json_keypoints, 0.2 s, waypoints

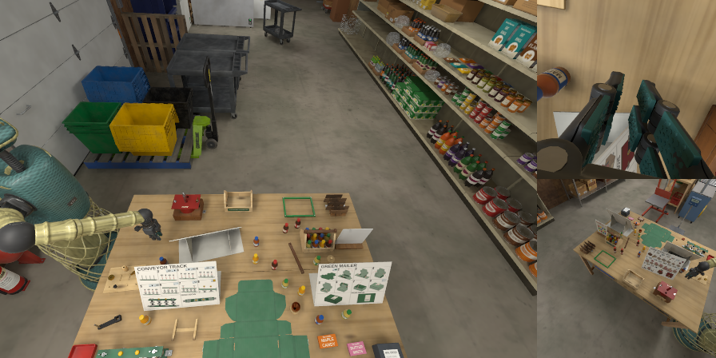R 724 -38 150, 0 0 -100, -18 98 0, 18. Base. Camera 1469 -594 1518, -9 66 -75, 98 20 6
{"arm": {"points": [724.3, -38.0, 270.5, 727.4, -56.5, 150.4, 720.7, -19.1, 150.5]}, "base": [0.0, 0.0, 0.000]}

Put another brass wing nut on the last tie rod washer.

{"arm": {"points": [707.1, -81.6, 262.2, 713.8, -99.3, 142.2, 698.2, -64.7, 142.2]}, "base": [0.1, 0.0, 0.000]}
